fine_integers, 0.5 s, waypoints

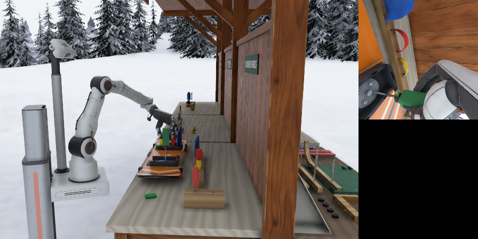R 566 136 228, -20 -70 -69, 97 -26 -2, 36, tips 17 35 177, 29 92 177, 6 93 178, -18 93 173, -39 93 155. Base. Camera 46 -1780 677, 30 94 -17, 95 -30 0
56569,13578,22760,19938,15458,-8820,3602,1713,3514,17654,2887,9186,17744,588,9307,17766,-1768,9344,17304,-3945,9261,15540,0,0,0

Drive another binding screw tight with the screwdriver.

56267,13451,21601,19982,15487,-8931,2107,2413,6814,16654,2917,7708,17275,577,8525,17514,-1774,8914,17168,-3866,9222,15505,-10,9,0
